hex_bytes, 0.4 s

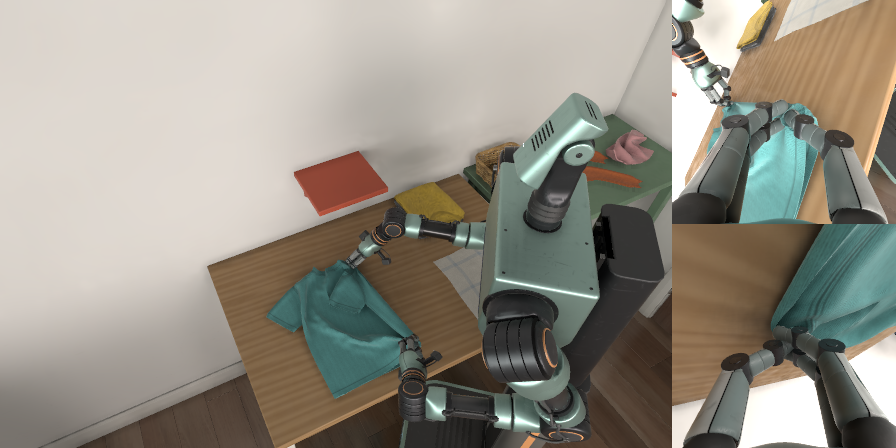R 12 1272 997, -55 83 2, -51 -32 -80, 0, tips 0 4 140, 12 -4 142, -12 -2 143. L 176 1221 672, 14 46 88, 57 69 -45, 0, tips 0 9 146, 12 -4 148, -12 -6 148. Base. Camera 1297, -2 74 68, 100 3 0

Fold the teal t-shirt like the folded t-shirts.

800800800800800800FFF8008008008008008008008008007927DD7CA71F80D73DFFD800800800800800800800800800800800800
